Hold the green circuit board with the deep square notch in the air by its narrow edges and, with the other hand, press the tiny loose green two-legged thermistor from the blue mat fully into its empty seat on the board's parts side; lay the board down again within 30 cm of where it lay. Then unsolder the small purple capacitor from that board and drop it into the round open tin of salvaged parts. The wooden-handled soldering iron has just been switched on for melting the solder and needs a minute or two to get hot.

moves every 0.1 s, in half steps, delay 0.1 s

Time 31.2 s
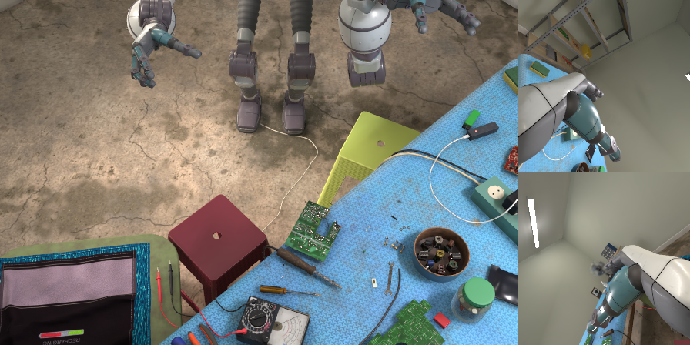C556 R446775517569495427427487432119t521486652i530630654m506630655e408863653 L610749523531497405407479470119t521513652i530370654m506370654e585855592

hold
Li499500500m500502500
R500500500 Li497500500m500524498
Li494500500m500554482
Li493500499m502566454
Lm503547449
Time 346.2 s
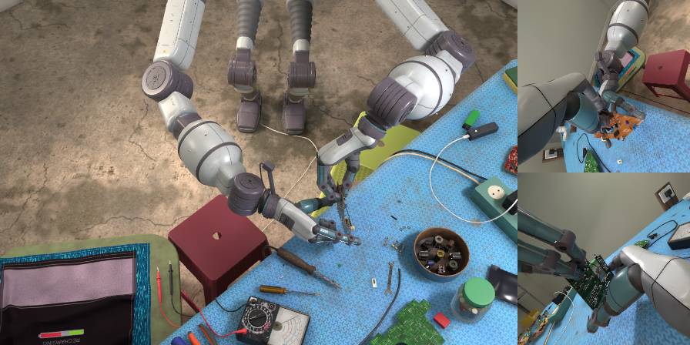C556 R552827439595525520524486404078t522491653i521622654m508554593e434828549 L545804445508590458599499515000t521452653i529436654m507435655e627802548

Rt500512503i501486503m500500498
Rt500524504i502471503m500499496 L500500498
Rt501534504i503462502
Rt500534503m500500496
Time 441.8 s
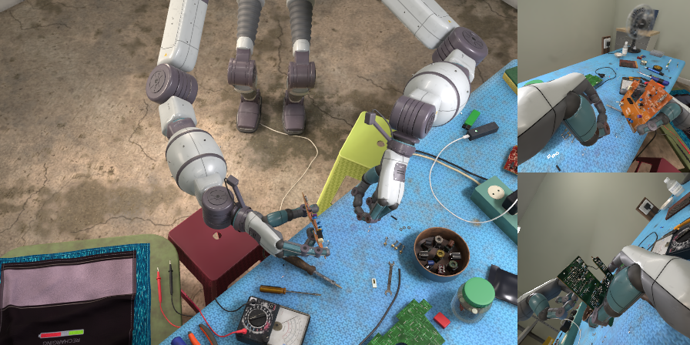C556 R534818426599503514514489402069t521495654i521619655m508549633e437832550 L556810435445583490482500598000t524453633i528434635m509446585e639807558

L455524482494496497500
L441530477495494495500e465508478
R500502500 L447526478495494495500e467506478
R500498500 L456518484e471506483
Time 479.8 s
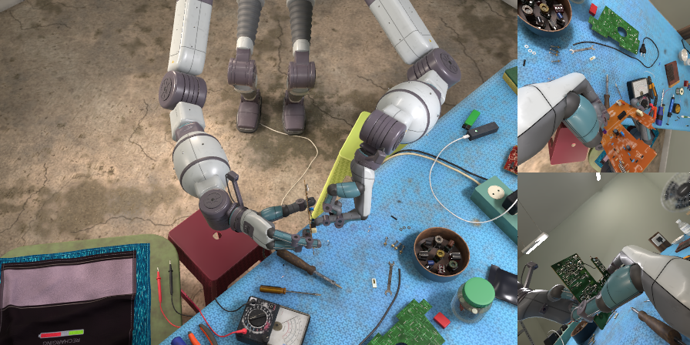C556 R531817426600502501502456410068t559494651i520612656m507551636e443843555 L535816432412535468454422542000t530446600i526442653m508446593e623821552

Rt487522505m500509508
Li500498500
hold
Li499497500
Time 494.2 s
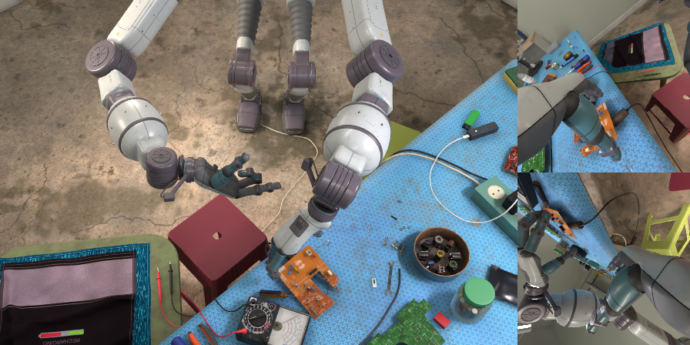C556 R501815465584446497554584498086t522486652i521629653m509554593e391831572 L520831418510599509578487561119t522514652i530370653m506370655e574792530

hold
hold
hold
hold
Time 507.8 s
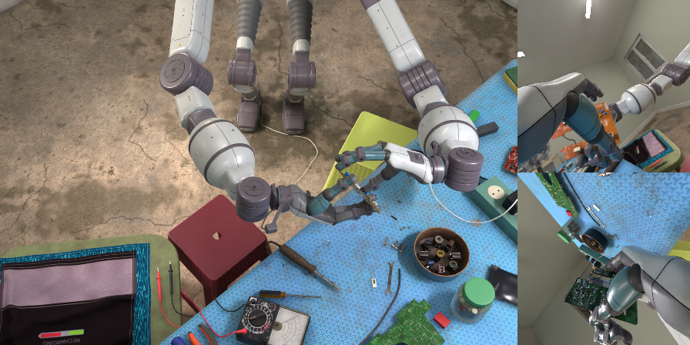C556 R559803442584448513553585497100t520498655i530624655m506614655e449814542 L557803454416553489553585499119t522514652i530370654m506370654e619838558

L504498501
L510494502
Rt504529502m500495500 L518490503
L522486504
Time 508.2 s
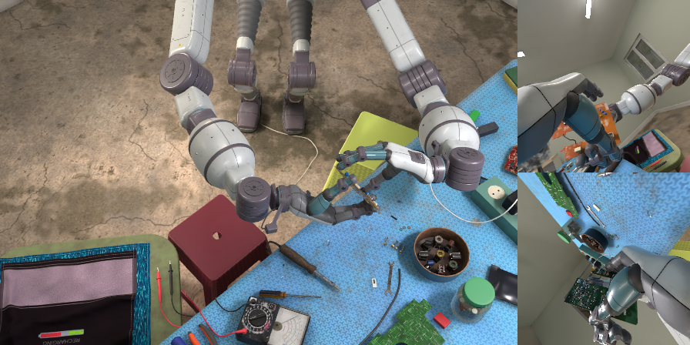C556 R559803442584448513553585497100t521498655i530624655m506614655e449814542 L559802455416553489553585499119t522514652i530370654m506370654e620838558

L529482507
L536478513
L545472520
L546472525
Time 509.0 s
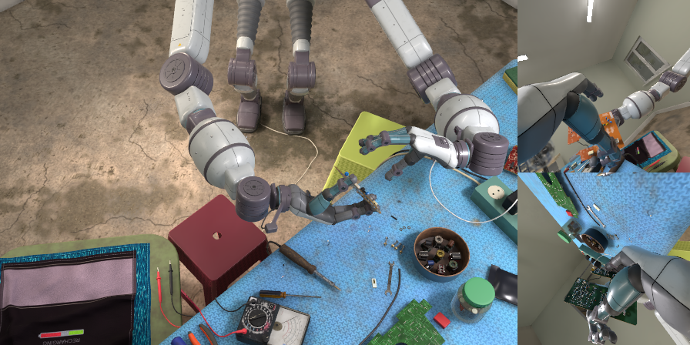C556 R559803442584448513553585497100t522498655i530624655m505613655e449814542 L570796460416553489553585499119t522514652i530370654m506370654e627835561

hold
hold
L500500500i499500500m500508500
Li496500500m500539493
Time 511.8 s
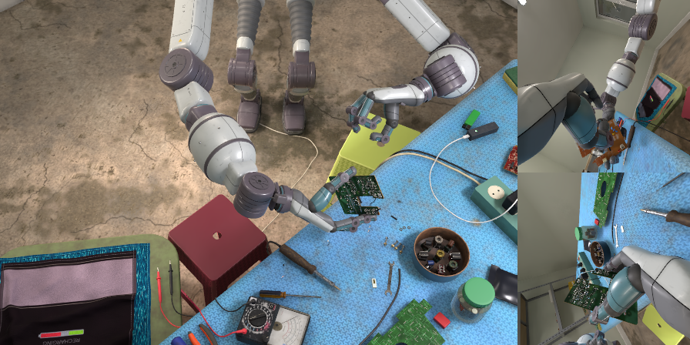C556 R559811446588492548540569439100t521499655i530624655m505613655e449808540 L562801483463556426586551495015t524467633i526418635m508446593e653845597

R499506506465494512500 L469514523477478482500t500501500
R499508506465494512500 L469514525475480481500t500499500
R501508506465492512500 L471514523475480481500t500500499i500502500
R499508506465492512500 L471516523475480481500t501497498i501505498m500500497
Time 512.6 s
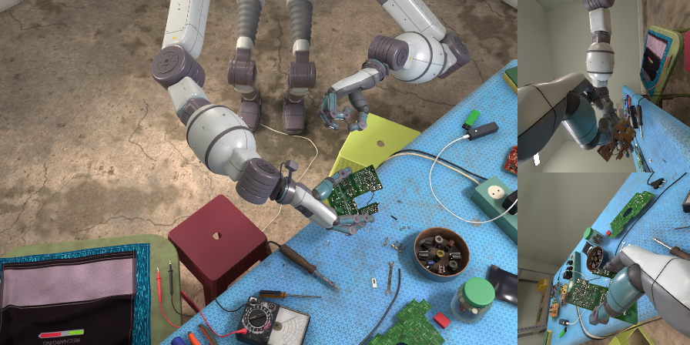C556 R558816449579533552539538416100t521499654i530624656m505613655e444805540 L551806491502530405596526510012t524465633i526419635m508446593e646858604

R495508505469490517500 L470514521475478479500
R495508505468488519500 L470516519475478479500
R497508508470488519500 L471516517475478481500
R497508508472488519500 L470526509475478481500
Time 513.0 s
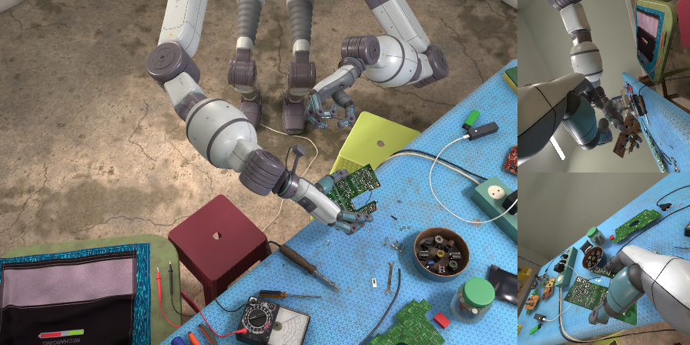C556 R557819450570552549542525413099t522499654i529623655m506613655e441801540 L546808495518514403597516520012t524465633i526419635m508446593e631873606

R495510507472486519500 L468532498475476481500
R495508507472486521500 L466544484475476481500
R495508507472486521500 L466552472475478479500
R495510507474486522500 L466560463475478479500
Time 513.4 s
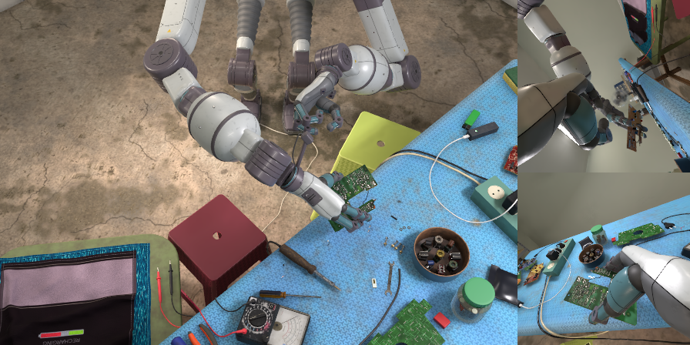C556 R555822451557571542547514413099t522499654i529623655m506613655e440797539 L540815494535493407594508534012t524465633i526419635m508446593e612886613

R493512507473486524500e492472499 L465564459475478481500
R493510507473486524500t501527502e490468498 L465566457475478481500
R495510507474486522500 L465564457475478479500e378540547
R497512508478488520500 L469560460479480482500e392528536
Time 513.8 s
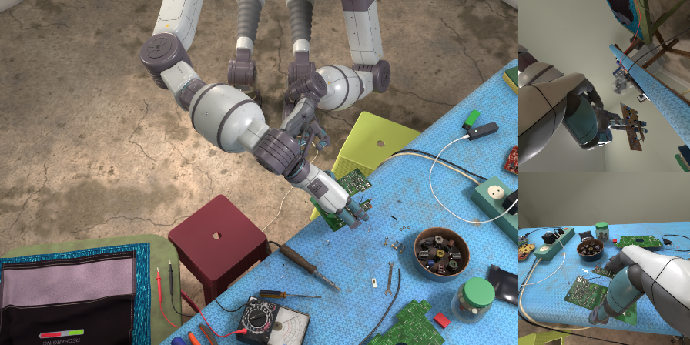C556 R552825452540586531555505417099t522499655i529623655m506613655e438792539 L534827485547471417588503548012t524465633i526419635m508446593e587897623

R497512506480490519500 L472552463480484484500e388520535
R495514507480490519500 L477546467482486485500e382516534
R494514509478488518500 L477544471484486487500e409508520
R492518509478488518500 L479540472486486487500e468498488
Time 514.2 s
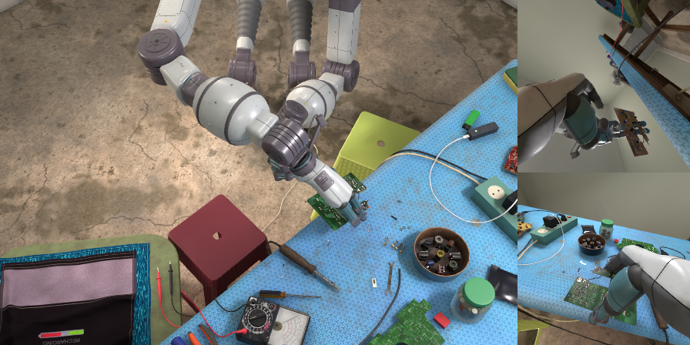C556 R551828453525595520561500421099t522499655i529623655m506613655e436789539 L528838478552455428581500559012t524465633i526419635m508446593e565900629

R495526507483490515500 L482534476488490490500e525492462
R495532507485492514500 L487528481490492490500e554488449
R495530507 L491522484491494492500e549488454
R495524505 L494514489493494495500e535488464
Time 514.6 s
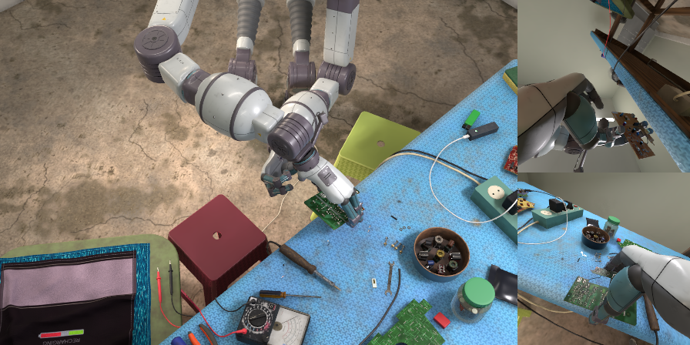C556 R549834454513599509567498425099t522499655i529623655m506613655e434788540 L524844474554445436576500564012t524465633i526419635m508446593e572898620

R497518506500500500500 L497508495e518494479
R499514504 Le507498493
R500508502
R498502500
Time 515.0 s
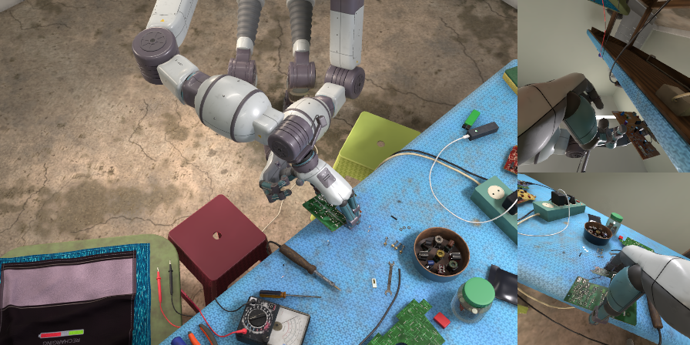C556 R548838455513599508567498426099t522499655i529623655m506613655e433790540 L524846473554443439575500566012t524465633i526419635m508446593e575897617

hold
hold
R498504500502500488500
R496508499502498476500
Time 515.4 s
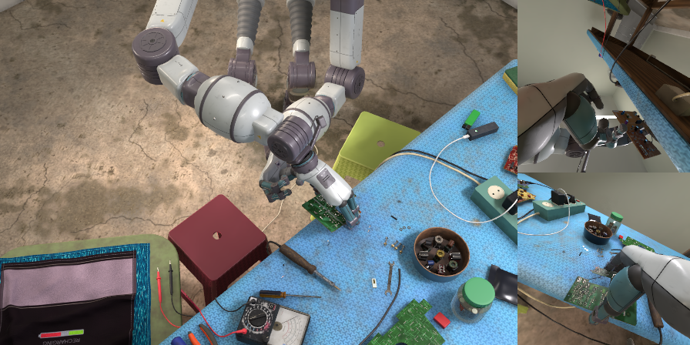C556 R548838455514599508567497426099t522499655i529623655m506613655e432791540 L524846473554443438575500566012t524465633i526419635m508446593e575897617

R492514499503498470500
R496514499503498470500 L498500498
R498514502503498472500
R498514502502498478500 L500498500
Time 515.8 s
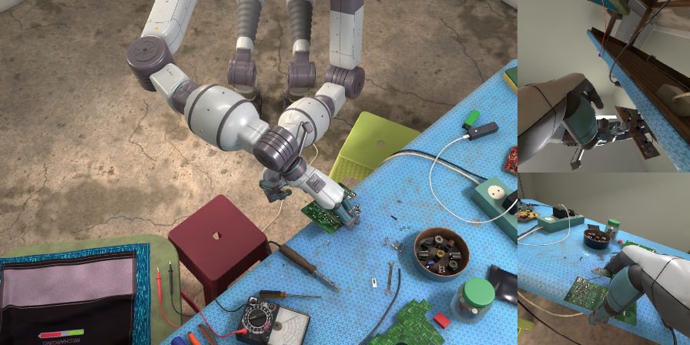C556 R548841455533594511566485426099t522499655i529623655m506613655e426804544 L524846473554443438575500566012t524465633i526419635m508446593e574897617

R498514502502500486500t500527501i500479503m500496500
R500510500501500494500
R500508500
R500506500
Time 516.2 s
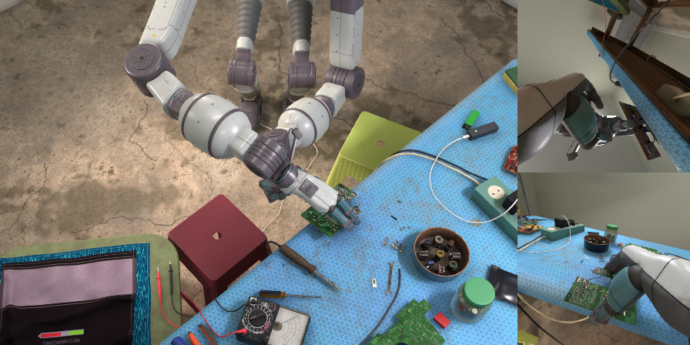C556 R549843455541590512565480427099t520499654i530623655m506613655e425808545 L524846473554443438575500566012t524465633i526419635m508446593e575897617

hold
R500502500
hold
Rt503527502
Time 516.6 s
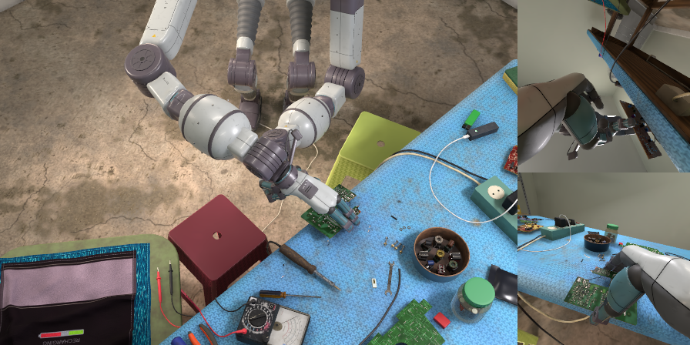C556 R549844455541590512565480427099t520499654i530623655m506613655e425809545 L524846473554443438575500566012t524465633i526419635m508446593e575897617

hold
R500502500e498494500
R500506500
R500508500
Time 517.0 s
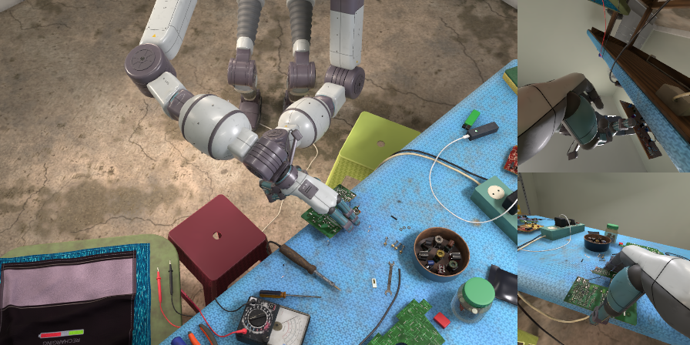C556 R549844455541590512565480427099t521499654i530623655m506613655e425808545 L524845473554443438575500566012t524465633i526419635m508446593e575897617

R500508500
R500508500
R500508500
R500508500
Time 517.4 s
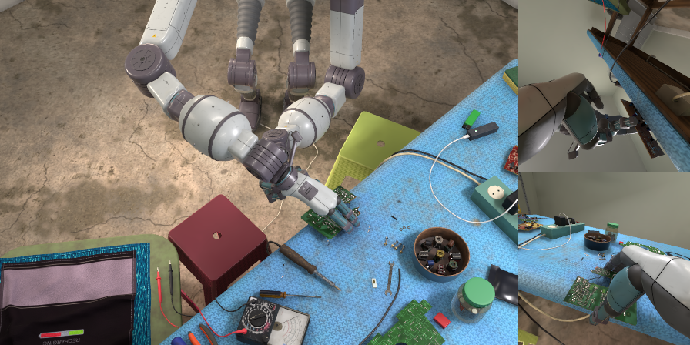C556 R549846455541590512565480427099t521499654i530623655m506613655e425809545 L524845473554443438575500566012t524465633i526419635m508446593e575897617

R500500500
hold
hold
hold
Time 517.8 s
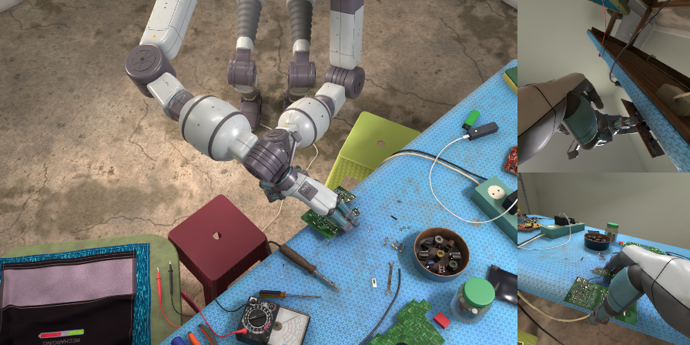C556 R549846455541590512565480427099t521499655i530623655m506613655e425809545 L524846473554443438575500566012t524465633i526419635m508446593e575897617

hold
Rt504527501i498479503
Rt502514502i499489502m500498500
Rt499500500i501500500m500500501
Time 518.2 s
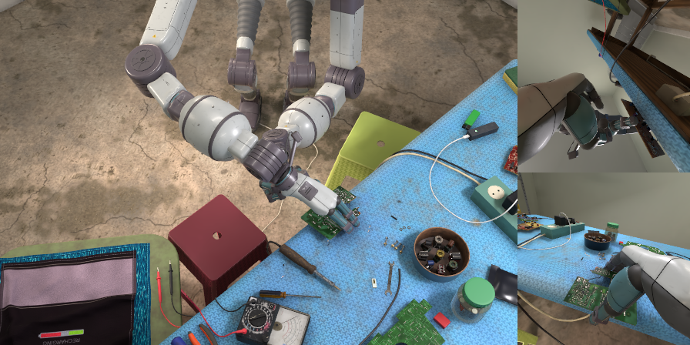C556 R549846455541590512565480427099t522499654i530623655m506613655e425809545 L524845473554443438575500566012t524465633i526419635m508446593e575897617

Rt499499500i501500500m500501500
Ri500501500m500501500
Rt500501500m500501499
Rt500500501i500501500m500502500
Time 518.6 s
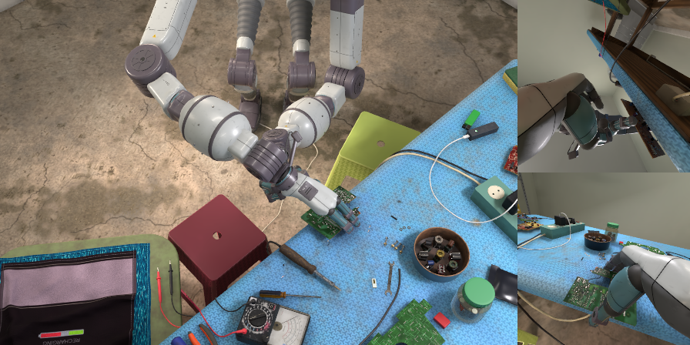C556 R549846455541590512565480427104t521496654i530625655m506614655e425809545 L524845473554443438575500566012t524465633i526419635m508446593e575897617

Rt500497500i500502500m500505500
Rt500497499m500505500
Rm500503500
hold
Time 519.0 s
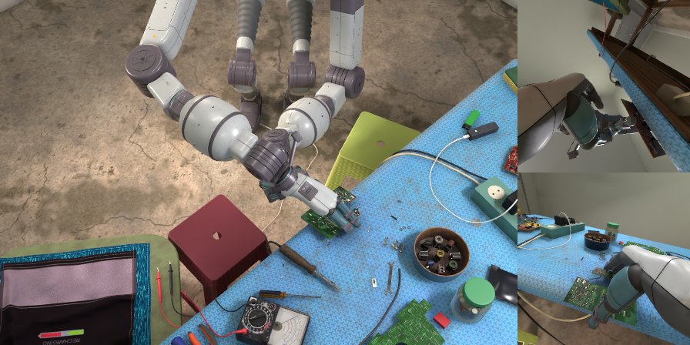C556 R549846455541590512565480427110t521492653i530626655m505619655e425809545 L524845473554443438575500566012t524465633i526419635m508446593e575897617

Rt500501501
Rm500499500
Rm501500500
Ri500501500m501500500
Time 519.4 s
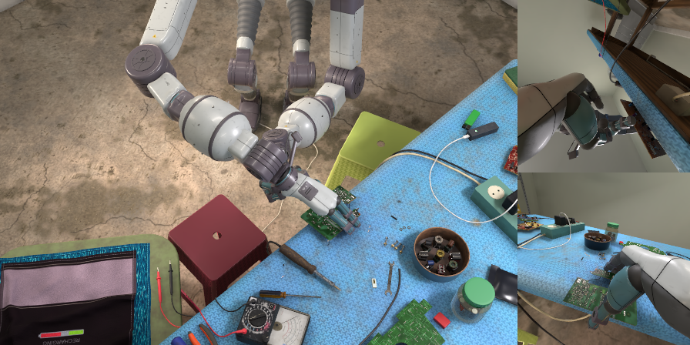C556 R549846455541590512565480427109t521493654i530626655m505619655e425809545 L524845473554443438575500566012t524465633i526419635m508446593e575897617

Rm500501500
Ri500499500m499500500
hold
hold
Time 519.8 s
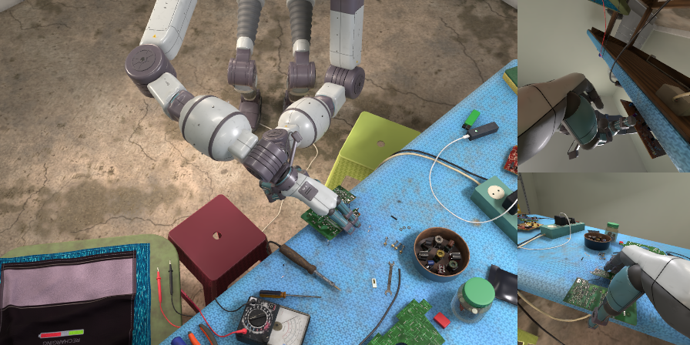C556 R549846455541590512565480427109t521493654i530625655m505620655e425809545 L524845473554443438575500566012t524465633i526419635m508446593e575897617

hold
hold
hold
hold
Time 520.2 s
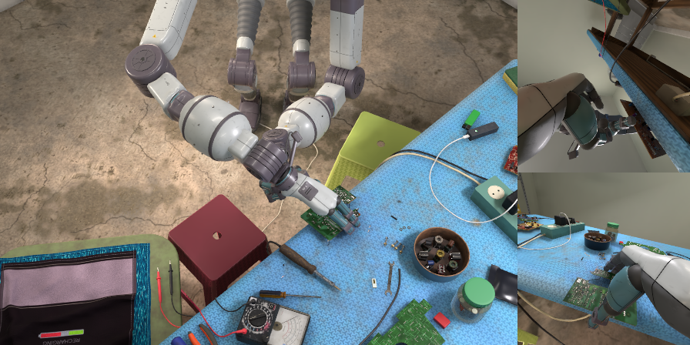C556 R549846455541590512565480427109t521493654i530625655m505620655e425809545 L524845473554443438575500566012t524465633i526419635m508446593e575897617

hold
hold
hold
hold
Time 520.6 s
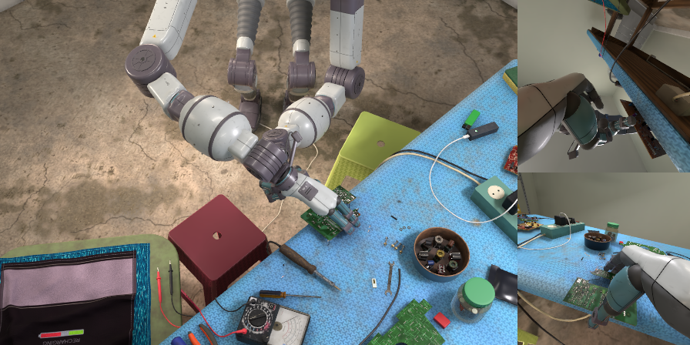C556 R549846455541590512565480427109t521493654i530625655m505620655e425809545 L524845473554443438575500566012t524465633i526419635m508446593e575897617

hold
hold
hold
hold
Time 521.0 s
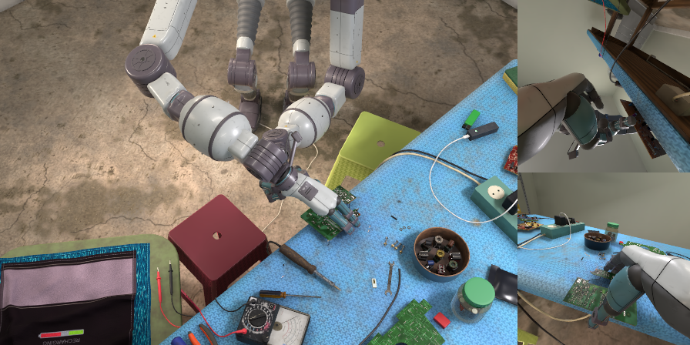C556 R549846455541590512565480427109t521493654i530625655m505620655e425809545 L524845473554443438575500566012t524465633i526419635m508446593e575897617

hold
hold
hold
hold
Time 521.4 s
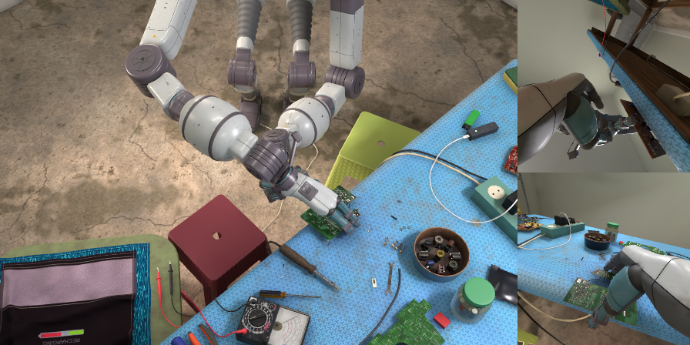C556 R549846455541590512565480427109t521493654i530625655m505620655e425809545 L524845473554443438575500566012t524465633i526419635m508446593e575897617

hold
Rt500502501i500497501m500498500
Rt500498500i500501500m500503500
Rt500495499i500504499m501508500
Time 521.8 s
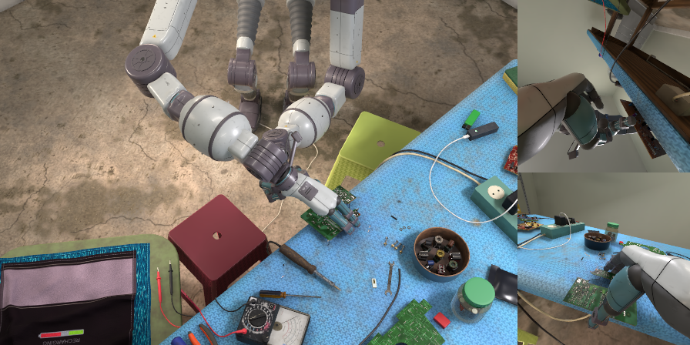C556 R549846455541590512565480427108t521493654i530624655m505619655e425809545 L524845473554443438575500566012t524465633i526419635m508446593e575897617

Rt500493498i500505499m501511500
hold
Ri500502499
hold
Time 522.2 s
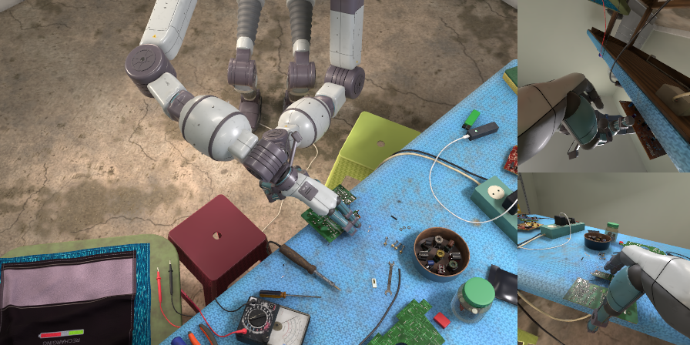C556 R549846455541590512565480427119t521487652i530627654m506630655e425809545 L524845473554443438575500566012t524465633i526419635m508446593e575897617

R500496500
R500490500
R500482500
R500478500
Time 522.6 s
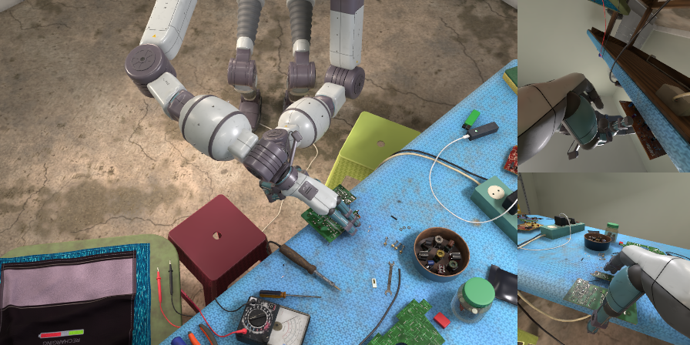C556 R549844455541590512565480427119t521486652i530625655m506630655e425808545 L524846473554443438575500566012t524465633i526419635m508446593e575897617

R498472498500502500500
R497464493500504500500
R490450488502514498500
R483442481505522497500e480456498
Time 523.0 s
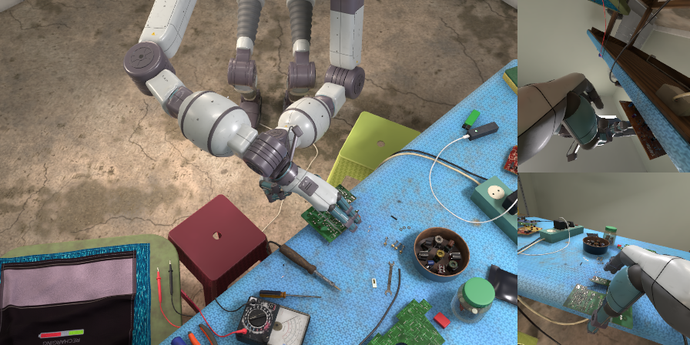C556 R548838454542590511563480425119t521486652i530625655m506630655e424804544 L524846473554443438575500566012t524465633i526419635m508446593e575897617

R485456483502518498500
hold
hold
hold
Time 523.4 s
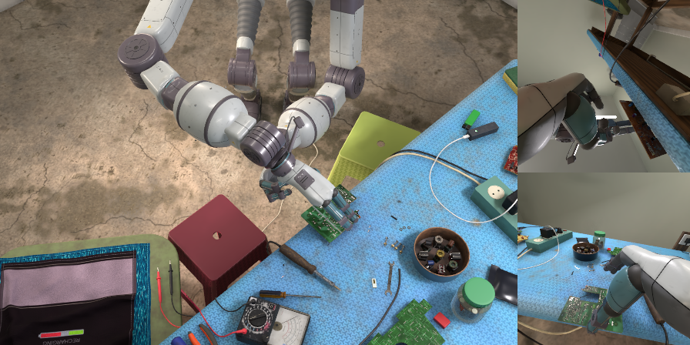C556 R546831451544590509555481419119t521486652i530625655m506630655e422799544 L524846473554443438575500566012t524465633i526419635m508446593e575897617

hold
Ri499505498m500495500
Ri496505498m499474495
Ri494505498m500442476
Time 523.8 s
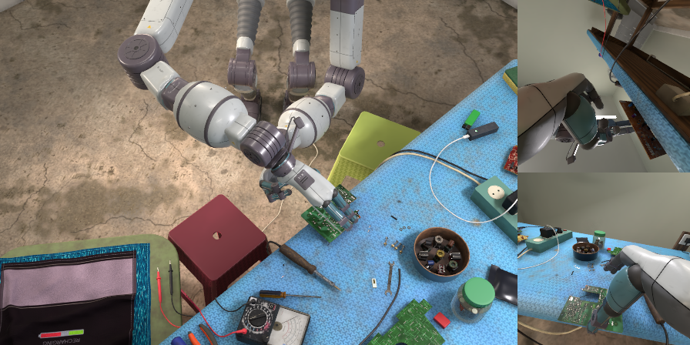C556 R546831451544590508555481419119t521486652i529625655m506627655e422799544 L524845473554443438575500566012t524465633i526419635m508446593e575897617

Ri493504498m502435450
Rm503457447
hold
Rm501496487
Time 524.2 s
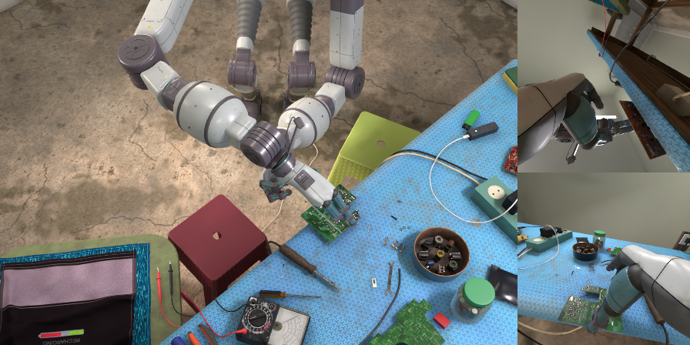C556 R546831451544590508555481419086t521486652i522629653m508556601e422800544 L524845473554443438575500566012t524465633i526419635m508446593e575897617

Rm500499495
R498500500t500501500i500499500
R490498488502512498500t500504501i500496501 L500500498e509498496
R480496476505526495500t500507501i500493501 L503500496e519494487
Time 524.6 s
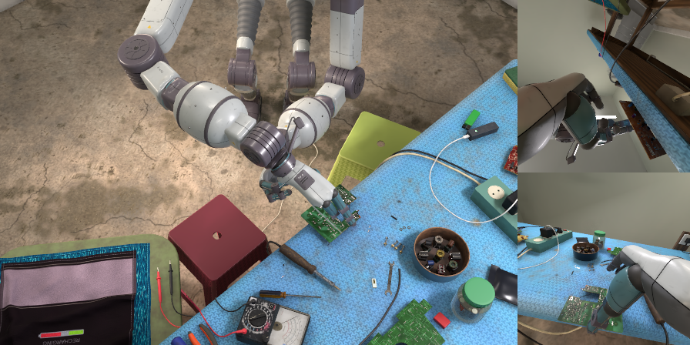C556 R546831451544589508554481418084t521487652i522628653m508555593e422799544 L524846473554443438575500566012t524465633i526419635m508446593e575897617

R475494467507534495500t500509501i500491501 L507500495e523492484
R473496467507534497500t500511501i500490501 L507502495e525492484
R475496467505534497500t500511500i500490500 L505502495e523492484
R473498467505536497500t500511500i500490500 L505502495e523492484
